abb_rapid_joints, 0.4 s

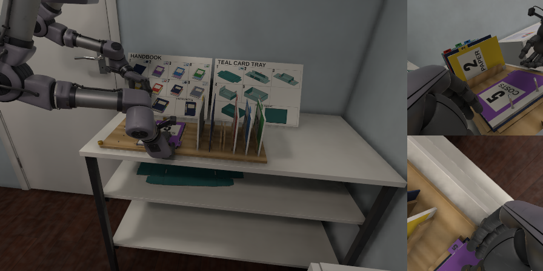R joints -32 2 113 40 -62 92, 273 -141 60, 35 91 -23, 12 -29 -95, 18, tips 15 31 125, 22 64 125, 5 63 125, -12 63 122, -31 63 109. L joints -51 17 128 67 -39 -52, 182 165 105, 11 -42 -90, -81 49 -33, 30, tips 15 -24 124, 22 -69 126, 5 -69 125, -11 -40 66, -27 -38 60. Torso joints 602. Base. Camera 193 -885 491, 23 85 -48, 97 -24 5
T_ROB_R: MoveAbsJ [-32.2,2.4,113.3,40.1,-61.6,92.0], vmax, fine, tool0;
T_ROB_R: g_MoveTo 17.5;
T_ROB_R: Set_thumb [15.4,31.1,124.6];
T_ROB_R: Set_index [22.0,64.4,125.0];
T_ROB_R: Set_middle [5.0,62.9,125.4];
T_ROB_R: Set_ring [-12.2,63.1,121.8];
T_ROB_R: Set_little [-31.4,63.1,108.8];
T_ROB_L: MoveAbsJ [-51.2,16.6,128.4,67.0,-38.6,-51.6], vmax, fine, tool0;
T_ROB_L: g_MoveTo 29.8;
T_ROB_L: Set_thumb [14.8,-24.2,124.0];
T_ROB_L: Set_index [22.4,-69.0,125.5];
T_ROB_L: Set_middle [5.0,-68.9,125.0];
T_ROB_L: Set_ring [-11.3,-39.9,66.0];
T_ROB_L: Set_little [-27.1,-37.7,59.7];
Set_torso [602.3];
Set_base [0.0,0.0,0.0];

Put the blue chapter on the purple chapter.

T_ROB_R: MoveAbsJ [-30.6,9.7,112.6,46.8,-49.8,84.4], vmax, fine, tool0;
T_ROB_R: g_MoveTo 16.3;
T_ROB_R: Set_thumb [15.5,30.6,124.6];
T_ROB_R: Set_index [22.2,63.2,125.0];
T_ROB_R: Set_middle [5.0,62.1,125.4];
T_ROB_R: Set_ring [-12.4,62.7,121.1];
T_ROB_R: Set_little [-31.0,63.3,108.8];
T_ROB_L: MoveAbsJ [-51.2,16.5,128.4,66.9,-38.7,-51.6], vmax, fine, tool0;
T_ROB_L: g_MoveTo 30.0;
T_ROB_L: Set_thumb [14.8,-24.1,124.0];
T_ROB_L: Set_index [22.2,-69.2,125.5];
T_ROB_L: Set_middle [5.0,-69.1,125.1];
T_ROB_L: Set_ring [-11.3,-39.9,66.1];
T_ROB_L: Set_little [-27.1,-37.9,59.5];
Set_base [0.0,-0.1,0.0];
